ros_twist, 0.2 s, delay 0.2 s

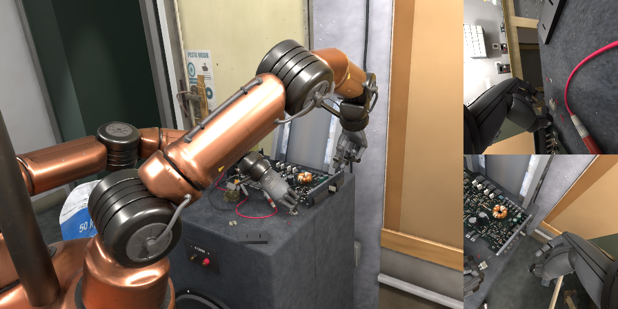R 550 -416 134, -26 40 -88, 78 -45 -43, 11, tips 12 23 105, 13 56 106, 6 36 62, -8 33 55. L 511 -299 20, 39 -45 -80, 75 66 0, 6, tips 14 -25 91, 15 -51 92, 6 -37 63, -8 -34 55. Camera -396 -509 579, 85 34 -39, 33 -94 -10

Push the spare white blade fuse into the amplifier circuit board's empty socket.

right_twist: {linear: {x: -0.007, y: 0.029, z: -0.011}, angular: {x: -0.04, y: -0.13, z: 0.31}}
right_gripper: {position: 0.018}
right_thumb: {thumb_x: 0.000, thumb_y: 0.000, thumb_z: 0.000}
right_index: {index_x: 0.000, index_y: 0.000, index_z: 0.000}
right_middle: {middle_x: 0.000, middle_y: 0.000, middle_z: 0.000}
right_ring: {ring_x: 0.000, ring_y: 0.000, ring_z: 0.000}
left_twist: {linear: {x: 0.013, y: 0.088, z: 0.074}, angular: {x: -0.03, y: 0.12, z: 0.32}}
left_gripper: {position: 0.017}
left_thumb: {thumb_x: -0.005, thumb_y: -0.001, thumb_z: -0.006}
left_index: {index_x: 0.000, index_y: 0.000, index_z: 0.000}
left_middle: {middle_x: 0.000, middle_y: 0.000, middle_z: 0.000}
left_ring: {ring_x: 0.000, ring_y: 0.000, ring_z: 0.000}
